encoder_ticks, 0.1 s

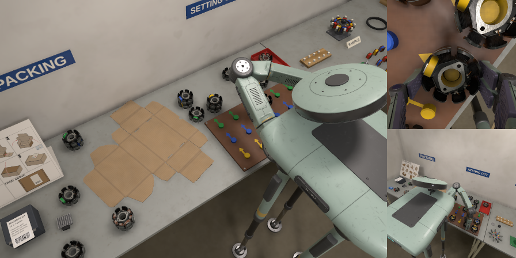R joints 3 107 83 134 73 83 -74, 329 -321 33, 0 0 -100, -89 -46 0, 81. Torso joints 566. Base. Camera -113 639 1225, 48 -32 -82, -55 -83 0
2080,3266,2998,3573,2880,2990,1207,81,566,0,0,2048

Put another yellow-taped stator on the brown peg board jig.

2080,3266,2999,3574,2882,2990,1206,93,566,0,0,2048
